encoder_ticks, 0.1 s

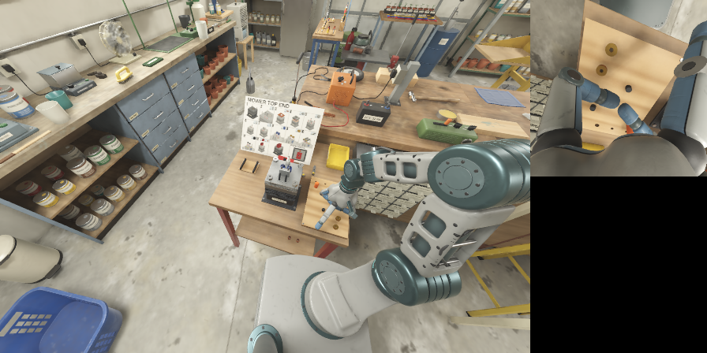R joints 63 -82 13 133 0 34 -36, 405 -57 64, 0 0 -100, 57 82 0, 4, tips 0 -11 128, 123 0 139, 0 12 127, -122 0 139. Torso joints 579. Base. Camera 13 175 747, 60 10 -80, 16 -99 0
2764,1120,2193,3563,2047,2434,1633,4,0,-11,128,123,0,139,0,12,127,-122,0,139,579,0,0,2048

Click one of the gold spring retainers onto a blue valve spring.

2766,1122,2195,3564,2046,2432,1631,0,0,-12,128,124,0,138,0,12,127,-124,0,138,579,0,0,2048
